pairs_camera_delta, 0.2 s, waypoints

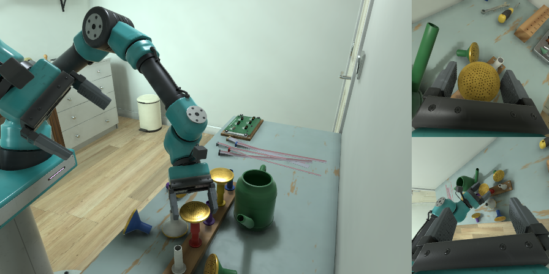R -196 -19 452, 75 57 35, -40 80 -44, 94. L -25 165 639, 20 85 -49, -97 10 -21, 77. Camera 554, 0 -90 -44

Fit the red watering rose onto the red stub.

L: position x=+0 y=-16 z=-2 rotation rx=+0.2 ry=-0.6 rz=-0.4
